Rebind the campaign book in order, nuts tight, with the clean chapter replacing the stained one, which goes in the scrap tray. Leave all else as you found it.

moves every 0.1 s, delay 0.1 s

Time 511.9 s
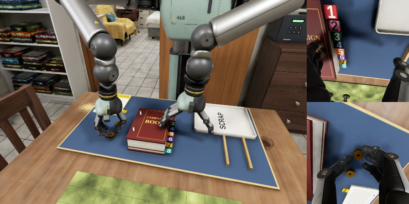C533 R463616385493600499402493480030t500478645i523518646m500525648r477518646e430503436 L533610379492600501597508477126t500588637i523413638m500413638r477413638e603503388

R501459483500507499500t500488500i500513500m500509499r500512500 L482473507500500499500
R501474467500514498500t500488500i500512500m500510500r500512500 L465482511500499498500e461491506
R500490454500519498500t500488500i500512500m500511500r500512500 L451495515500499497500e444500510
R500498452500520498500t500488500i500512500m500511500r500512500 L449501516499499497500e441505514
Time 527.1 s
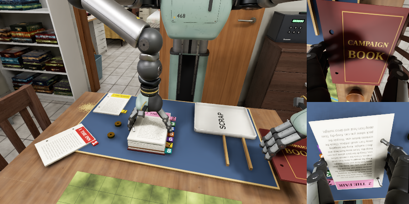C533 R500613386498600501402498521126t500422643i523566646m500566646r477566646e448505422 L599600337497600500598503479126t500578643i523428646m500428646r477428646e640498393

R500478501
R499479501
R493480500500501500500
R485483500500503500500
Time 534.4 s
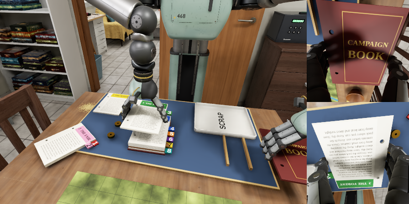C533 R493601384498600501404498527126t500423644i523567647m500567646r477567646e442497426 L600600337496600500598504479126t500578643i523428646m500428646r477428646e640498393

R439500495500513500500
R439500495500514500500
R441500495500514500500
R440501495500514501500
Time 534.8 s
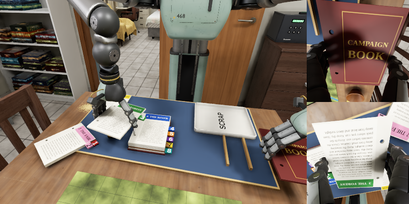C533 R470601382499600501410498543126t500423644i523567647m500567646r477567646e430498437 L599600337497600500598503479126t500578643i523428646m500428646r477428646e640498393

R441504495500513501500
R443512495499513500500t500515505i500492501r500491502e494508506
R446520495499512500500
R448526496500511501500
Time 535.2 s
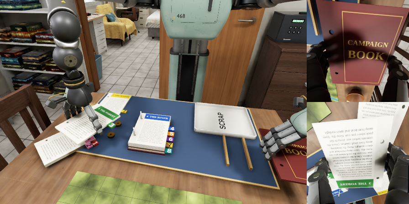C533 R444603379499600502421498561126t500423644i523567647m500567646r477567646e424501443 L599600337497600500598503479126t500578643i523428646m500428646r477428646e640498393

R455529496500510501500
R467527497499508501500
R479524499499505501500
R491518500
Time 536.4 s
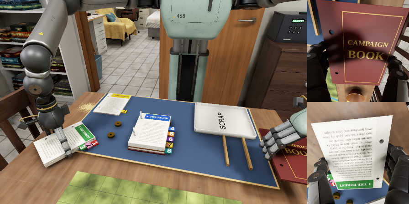C533 R419622376500600501434499575126t500422643i523566647m500566646r477566646e426512441 L599600337497600500598503479126t500578643i523428646m500428646r477428646e640498393

R501499501
R501492501i500501500m500501500r500501500
R504483502t500500499i500501500m500501500r500501500
R514475504500497501500t500498498i500503500m500503500r500503500
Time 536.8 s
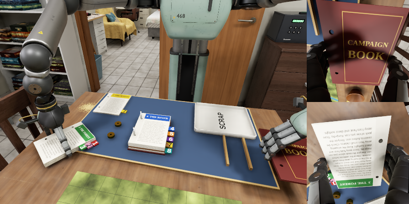C533 R419621376499600502434498575126t500420643i523568646m500568646r477568646e426512441 L599600337497600500598503479126t500578643i523428646m500428646r477428646e640498393

R527471507500494500500t500495497i500509499m500509499r500509499
R541472511500491500500t500492495i500513496m500512496r500512496
R552475513500489500500t500491494i500513494m500513494r500512494
R557478514500488500500t500491493i500511493m500511493r500510493e504485497
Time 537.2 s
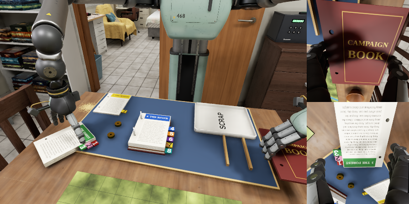C533 R432609380499600501427498568126t500415640i523578644m500578644r477578644e423505445 L599600337497600500598503479126t500578643i523428646m500428646r477428646e640498393

R559480513500488500500t500495496
R559485514501487500500t500498498
R560491515501487499500t500500501r500502499
R560495515500487499500t500502502
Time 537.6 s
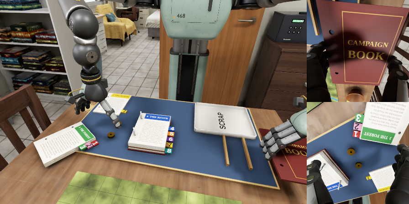C533 R458602385498600501415498553126t500409635i523587638m500587638r477586638e424499444 L599600337497600500598503479126t500578643i523428646m500428646r477428646e640498393

R560498515500487499500
R561499514500487500500t500502501e526497473
R560500514500487500500e531497471
R554500513500488500500
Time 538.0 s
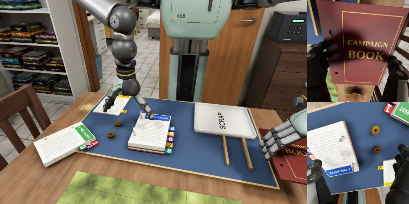C533 R485601391498600500406498535126t500411637i523587638m500587638r477587638e432498435 L599600337497600500598503479126t500578643i523428646m500428646r477428646e640498393

R546499512501490499500
R533499509501493499500
R521499506500496499500
R510499504
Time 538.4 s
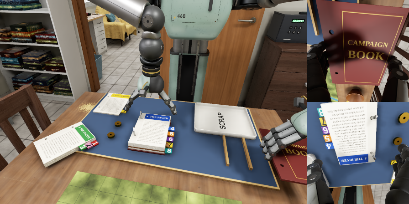C533 R503601395498600501403498522126t500412637i523587638m500587638r477587638e444498425 L600600337497600500598503479126t500578643i523428646m500428646r477428646e640498393

R503499502500499500500
R499500501
hold
hold
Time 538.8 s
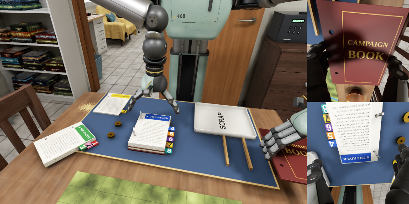C533 R504601396498600501402498521126t500412637i523587638m500587638r477587638e445498424 L599600337497600500598503479126t500578643i523428646m500428646r477428646e640498393

hold
R499504502t500503502i500497502m500497502r500497502
R498511502t500507505i500493505m500494505r500494505
R498520502499500500500t500510506i500490506m500491506r500491506
R498527501t500512507i500489507m500489507r500489507
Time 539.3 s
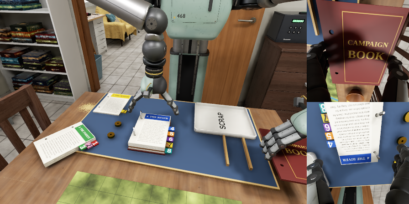C533 R504604396498600501402498521126t500414638i523585640m500585640r477585640e445499424 L600600337497600500598503479126t500578643i523428646m500428646r477428646e640498393

R498528501t500512505i500488505m500488505r500488505
R499524502t500510503i500489503m500488503r500488503
R500517501t500507501i500489501m500488501r500489501
R499511502t500499499i500496500m500495500r500499500
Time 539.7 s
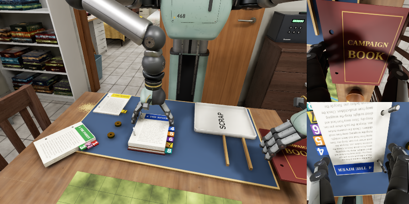C533 R503615396498600500402498521126t500427645i523571647m500571647r477571647e446507423 L600600337497600500598503479126t500578643i523428646m500428646r477428646e640498393

R500506501t500498500i500499501m500499501r500499501
Rt500506503i500497502m500497502r500497502
R500500501t500513505i500494503m500494503r500493503
R499500502
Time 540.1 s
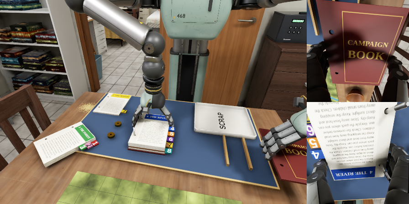C533 R503618396498600500402498521126t500424644i523570647m500570646r477570647e446509422 L599600337497600500598503479126t500578643i523428646m500428646r477428646e640498393

R498500502t500516506i500489502m500489502r500489502
R498499502r500489501
R498494501i500491501m500491501r500491501
R499487501
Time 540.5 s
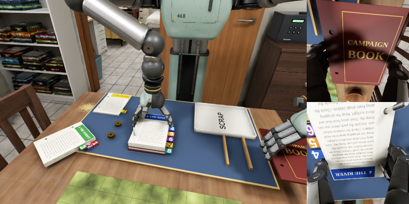C533 R503618396498600500402498521126t500423644i523567647m500568647r477568647e446508423 L600600337497600500598503479126t500578643i523428646m500428646r477428646e640498393

R500479501e500486501
R500473502e499480502
R500471501
R498472501
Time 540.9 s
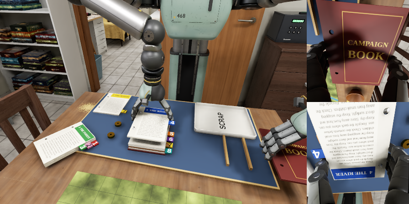C533 R503610396498600500402498521126t500424644i523568646m500568646r477568646e445503424 L600600337497600500598503479126t500578643i523428646m500428646r477428646e640498393

R490478499500502500500
R480485496500505500500
R464493494500508500500
R450498491500511500500
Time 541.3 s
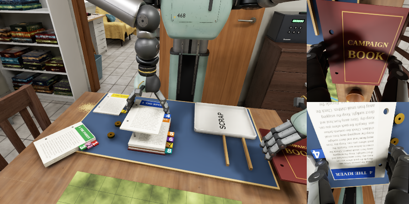C533 R497601395498600500403498526126t500424645i523568646m500568646r477568646e441497427 L600600337497600500598503479126t500578643i523428646m500428646r477428646e640498393

R443500490500513500500
R442500489500513500500
R443500489500513500500
R443500489499514500500e484500520
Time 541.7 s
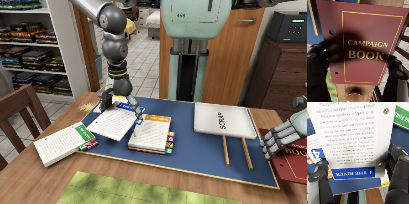C533 R475601391498600501409498542126t500424645i523568646m500568646r477568646e429498438 L599600337497600500598503479126t500578643i523428646m500428646r477428646e640498393

R443500489499514500500
R443501489500513501500
R444509489500513501500
R446517489500512500500 Lt500480507r500511504
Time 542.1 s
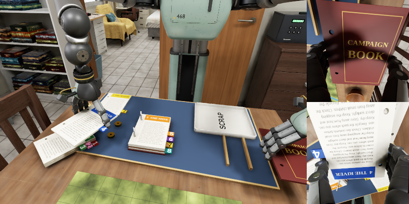C533 R450602385499600501420498559126t500424645i523568646m500568646r477568646e423499447 L599600337497600500598503479126t500578643i523428646m500428646r477428646e640498393

R451524491499511500500
R456528492499510501500
R469528495499508501500
R483524497499505501500
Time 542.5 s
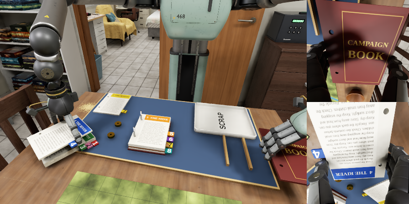C533 R425614380499600501432498574126t500424645i523568646m500568646r477568646e422506446 L599600337497600500598503479126t500578644i523428646m500428646r477428646e640498393

R493518499
R499512500
R501505501
hold
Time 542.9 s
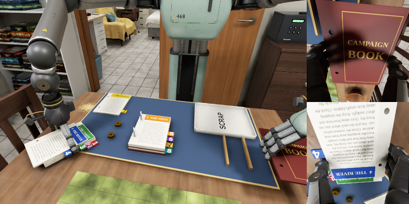C533 R422621379499600501434499576126t500424644i523568646m500568646r477568646e423511444 L599600337497600500598503479126t500578644i523428646m500428646r477428646e640498393

hold
Rt500512504i500494501m500493501r500494501
Rt500504502i500498501m500498501r500498501
Rt500499500i500501500m500501500r500501500
R501498501
R501492501m500501500
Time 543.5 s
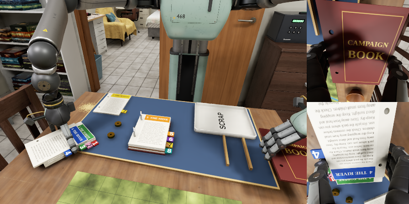C533 R422621379499600500434499576126t500422644i523569646m500569646r477570646e423511445 L599600337497600500598503479126t500578644i523428646m500428646r477428646e640498393

R503485501t500500499i500501500r500501500
R511476502501497500500t500498498i500503500m500503500r500503500
R523471504501495500500t500494496i500508498m500508499r500508498
R538472506500492500500t500491495i500511496m500511496r500511496e502482499
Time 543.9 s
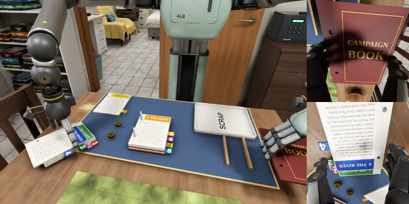C533 R426614380499600501432498574126t500421643i523572646m500572646r477572646e422508446 L599600337497600500598503479126t500578644i523428646m500428646r477428646e640498393

R549475508500489500500t500489493i500512494m500511494r500512494
R554479509500488500500t500491494i500510494m500509494r500510494
R556483509500487500500t500495496
R557489509501487500500t500498499r500503498
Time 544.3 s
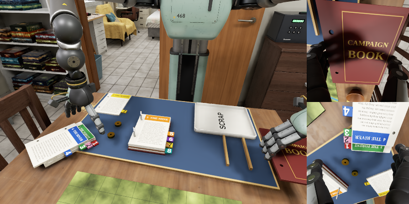C533 R447604383498600500421498561126t500411637i523585640m500585640r477585640e423501446 L599600337497600500598503479126t500578644i523428646m500428646r477428646e640498393

R557495509501487500500t500501500
R558498509500487500500t500501501e519496478
R558499509500487500500e522496476
R559499509500486500500e527498473
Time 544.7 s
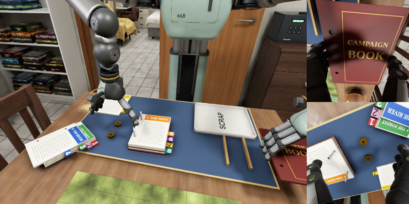C533 R472602387498600500410498544126t500411636i523587638m500587639r477587639e429498439 L599600337497600500598503479126t500578644i523428646m500428646r477428646e640498393

R557499509501487499500
R551499508501488499500
R542499507500490500500 Lr500510503
R531499506500493500500
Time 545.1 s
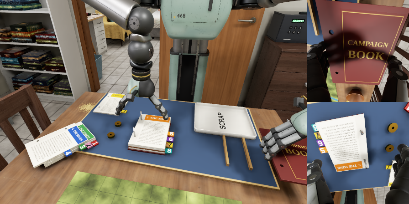C533 R496602390498600501404498526126t500411637i523587638m500587639r477587639e440498428 L600600337497600500598503479126t500578644i523428646m500428646r477428646e640498393

R520499504500496499500
R509499502500498499500
hold
hold
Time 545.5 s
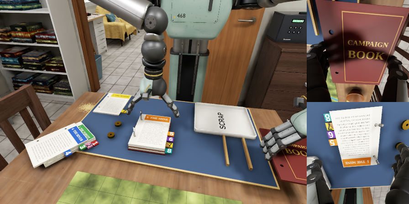C533 R503602391498600501402498521126t500411637i523587638m500587639r477587639e447498423 L600600337497600500598503479126t500578644i523428646m500428646r477428646e640498393

hold
R499505501t500503502i500499501m500499501r500498502
R498512501t500506504i500495503m500496503r500494504
R497522501499500500500t500509506i500492506m500492506r500491506
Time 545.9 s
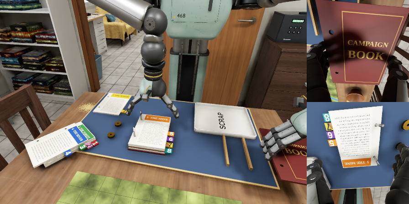C533 R503604391498600501402498521126t500412637i523587639m500586639r477586640e446499423 L600600337497600500598503479126t500578644i523428646m500428646r477428646e640498393

R496528501t500511507i500489507m500490507r500489507
R497529502t500512505i500488505m500488505r500488504
R499525501t500512503i500488503m500488503r500488502
R500519501t500509501i500489501m500488501r500489500
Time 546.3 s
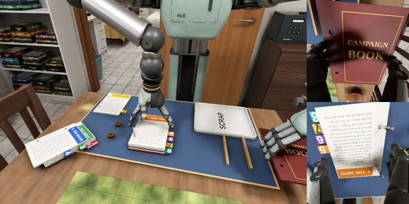C533 R502615391498600500402498521126t500424644i523574646m500574646r477572647e447506422 L599600337497600500598503479126t500578644i523428646m500428646r477428646e640498393

R499512501t500502500i500494500m500494500r500495500e505504497
R499507502t500495499i500498501m500499501r500497502e503501498
Rt500502502i500497502m500498502r500496502e500504500
R499501502t500510505i500494503m500495503r500493503
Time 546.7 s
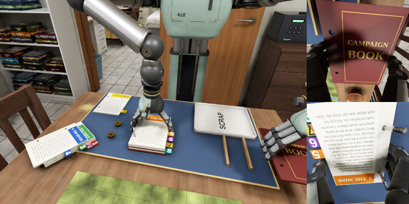C533 R502620391498600500402498521126t500423643i523569646m500570646r477569646e448508421 L600600337497600500598503479126t500578644i523428646m500428646r477428646e640497393

R498497501t500513505i500495502m500492503r500494502
R498492501t500517506i500490501m500488501r500490501
R499486501
R500477501m500490501
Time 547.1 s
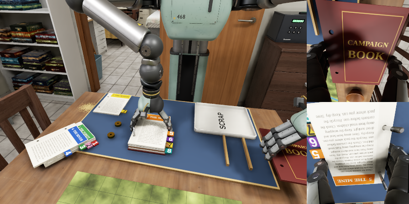C533 R501618391498600500402498521126t500423644i523567647m500567647r477567646e447508422 L600600337497600500598503479126t500578644i523428646m500428646r477428646e640498393

R500472501t500516506i500492502
R500470501
R499472501500501500500
R493476500500502500500
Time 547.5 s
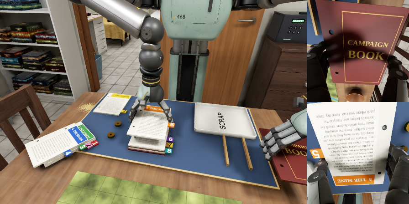C533 R501607391498600500402498521126t500423644i523567646m500567646r477567646e445502423 L600600337497600500598503479126t500578644i523428646m500428646r477428646e641498393

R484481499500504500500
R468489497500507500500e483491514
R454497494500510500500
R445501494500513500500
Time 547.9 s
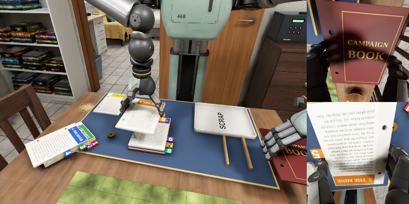C533 R491600389498600500404498529126t500423644i523567646m500567646r477567646e440497428 L600600337496600500598504479126t500578644i523428646m500428646r477428646e640498393

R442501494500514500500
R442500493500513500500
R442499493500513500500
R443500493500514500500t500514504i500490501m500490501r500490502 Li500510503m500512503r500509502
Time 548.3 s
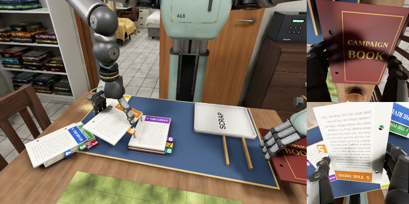C533 R466601386498600501412498548113t500431647i523563647m500562647r477562647e428498439 L599600337497600500598503479126t500578644i523428646m500428646r477428646e640498393

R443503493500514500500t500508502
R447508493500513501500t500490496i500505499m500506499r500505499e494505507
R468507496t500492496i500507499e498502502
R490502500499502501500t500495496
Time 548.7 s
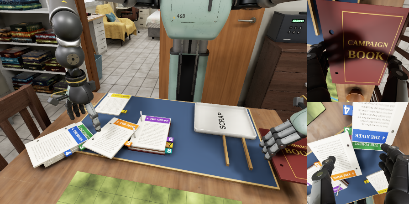C533 R444603383499600501423498563102t500438649i523558648m500557648r477557648e423500446 L599600337497600500598503479126t500578644i523428646m500428646r477428646e640498393

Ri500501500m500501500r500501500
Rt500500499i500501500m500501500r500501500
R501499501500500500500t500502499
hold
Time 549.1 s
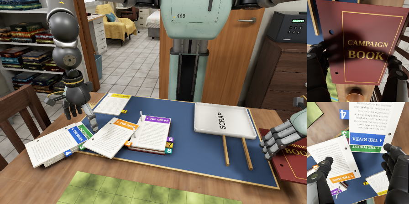C533 R442604383498600501424498565113t500433646i523563647m500564647r477563647e422500447 L599600337497600500598503479126t500578644i523428646m500428646r477428646e640498393

hold
R505499500500501500500t500497500i500503500m500503500r500504500
R510500500t500493500i500507500m500507500r500507500
R515500499500502499500t500490500i500510500m500509500r500509500
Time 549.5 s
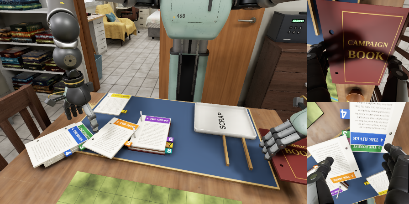C533 R443604382499600501424498565115t500433645i523566647m500566647r477566647e422500446 L599600337497600500598503479126t500578644i523428646m500428646r477428646e640498393

R518501498t500489498i500510498m500510498r500510498
R522502497500502499500t500489496i500510496m500510496r500510496
R525502496t500489494i500510494m500510494r500511494
R526504496499502499500t500488492i500511492m500511492r500511492
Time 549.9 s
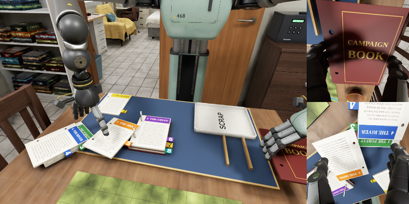C533 R450605381500600501426499567126t500422644i523577645m500577645r477577645e424501443 L599600337497600500598503479126t500578644i523428646m500428646r477428646e640498393

R524508497t500488492i500511492m500511492r500511492
R520509498500501499500
R516508498500502499500
R512507499500502499500
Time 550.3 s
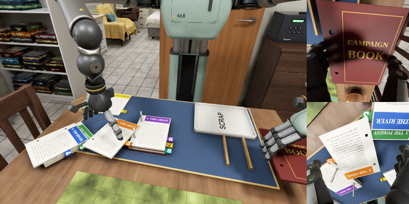C533 R461608379501600501428500569126t500409635i523590636m500590636r477590636e428504438 L599600337497600500598503479126t500578644i523428646m500428646r477428646e640498393

R508506500500502499500t500499499
R504503500
hold
hold
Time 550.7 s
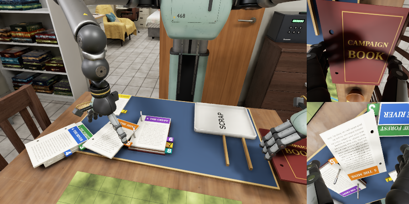C533 R464611379502600501430501571126t500408634i523591636m500590636r477591635e430506436 L599600337497600500598503479126t500578644i523428646m500428646r477428646e640498393

hold
R501505502t500505504i500496503m500497503r500498502
R501511503t500506504i500495504m500495504r500496503
R501517503499500500500i500495504m500495504
R501519502i500499500m500498501r500499500
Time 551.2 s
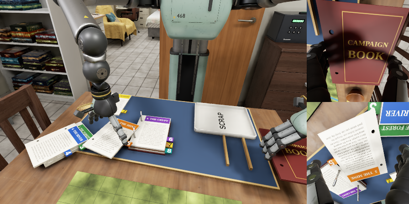C533 R464613379502600501429501571126t500411636i523588638m500589638r477589637e430507436 L599600337497600500598503479126t500578644i523428646m500428646r477428646e640498393

R500516502t500505503i500498501m500497501r500499501
R500511501t500500501m500499500
R501505501t500500501i500501500r500501499
Rt500499499i500500501r500498502
